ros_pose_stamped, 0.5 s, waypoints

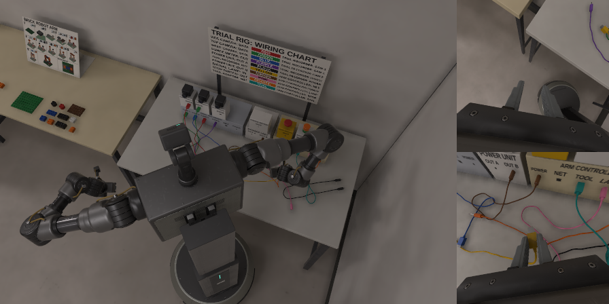R 173 -484 129, 50 -14 -85, -27 -96 0, 17. L 392 342 209, 34 -16 -93, -42 -91 0, 36. Base. Camera -497 72 1874, 44 -18 -88, -40 -92 -1
right_pose: {position: {x: 0.1731, y: -0.4839, z: 0.1291}, orientation: {x: 0.954, y: -0.134, z: 0.267, w: 0.036}}
right_gripper: {position: 0.0169}
left_pose: {position: {x: 0.3917, y: 0.3418, z: 0.2088}, orientation: {x: 0.958, y: -0.213, z: 0.186, w: 0.041}}
left_gripper: {position: 0.0358}
base: {forward: 0.0000, left: 0.0000, turn_left: 0.000}

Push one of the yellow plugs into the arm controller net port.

right_pose: {position: {x: 0.2220, y: -0.5443, z: 0.1257}, orientation: {x: 0.915, y: -0.308, z: 0.247, w: 0.082}}
right_gripper: {position: 0.0000}
left_pose: {position: {x: 0.3918, y: 0.3418, z: 0.2087}, orientation: {x: 0.958, y: -0.213, z: 0.186, w: 0.042}}
base: {forward: 0.0000, left: 0.0000, turn_left: 0.001}
